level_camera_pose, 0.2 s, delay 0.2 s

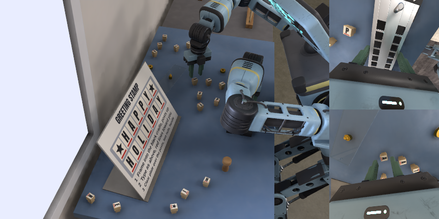R 161 968 1241, 0 100 0, 92 0 40, 35. L 340 974 1053, 0 100 0, 97 0 -22, 76. Base. Camera 1033, 2 69 72, 100 -2 0
R540742560500600500592500540035 L585744513500600500597500478076 B500500500

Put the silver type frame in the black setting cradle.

R540742560500600499592500540035 L586748514500600500597500478062
